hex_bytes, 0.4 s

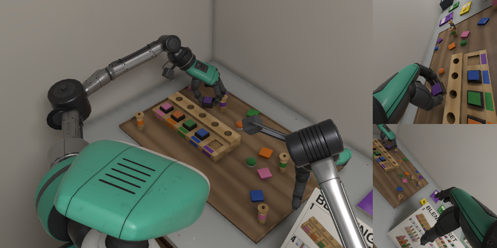R 209 649 542, 0 100 -1, 52 0 85, 96, tips 15 -12 123, 21 106 124, 4 106 125, -13 107 122, -28 104 102. L 48 909 1091, 8 100 5, -97 6 22, 29, tips 15 -25 124, 24 -69 125, 6 -69 125, -10 -40 61, -21 -40 55. Base. Camera 1009, -1 68 73, 100 2 0

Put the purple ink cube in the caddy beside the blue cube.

800800800800800800000800800800800800800800800800800800800800800800C8262D87D9387FBD84D8480184A81D8017DB80F8047CE80E8027F37E07FC8027DC800800800
